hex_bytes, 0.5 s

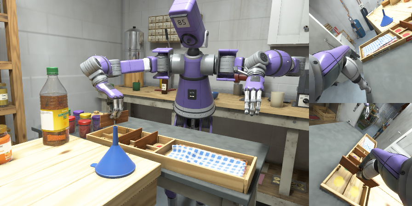R -157 220 884, 2 100 -1, 88 -2 -47, 0, tips 15 39 124, 21 55 125, 4 53 125, -13 51 121. L 365 171 823, -3 100 -8, 39 9 92, 96, tips 15 12 123, 21 -106 124, 4 -106 125, -12 -107 121. Base. Camera 333, 0 18 98, 100 -3 0

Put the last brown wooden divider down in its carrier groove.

7CD84F9097F57FC7A9FFE800800800800800800800800800800800800800800800800800800000800800800800800800800800800800800800800800800
